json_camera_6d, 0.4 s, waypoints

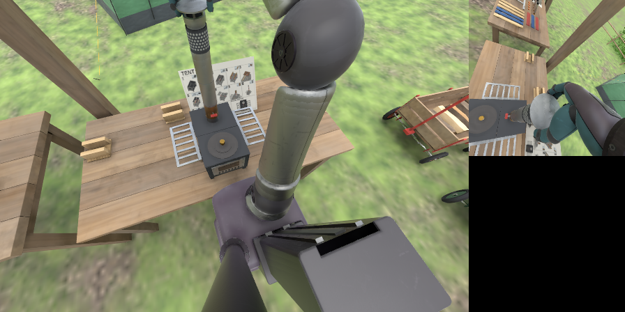R -101 -369 386, 14 47 87, -97 -11 22, 66, tips 15 5 124, 24 88 125, 6 84 125, -10 43 56, -22 42 51. Base. Camera 802, 0 -44 -90
{"arm": {"position": [-0.101, -0.369, 0.386], "rotation": [-0.195, 0.879, -0.436, -0.970, -0.108, 0.216], "gripper": 0.066, "thumb": [0.015, 0.005, 0.124], "index": [0.024, 0.088, 0.125], "middle": [0.006, 0.084, 0.125], "ring": [-0.010, 0.043, 0.056], "little": [-0.022, 0.042, 0.051]}, "base": [0.000, 0.000, 0.000]}

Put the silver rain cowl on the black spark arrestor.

{"arm": {"position": [-0.101, -0.367, 0.391], "rotation": [-0.194, 0.879, -0.435, -0.971, -0.107, 0.216], "gripper": 0.051, "thumb": [0.016, 0.020, 0.123], "index": [0.023, 0.077, 0.125], "middle": [0.006, 0.082, 0.125], "ring": [-0.010, 0.043, 0.055], "little": [-0.022, 0.042, 0.051]}, "base": [0.000, 0.000, 0.000]}
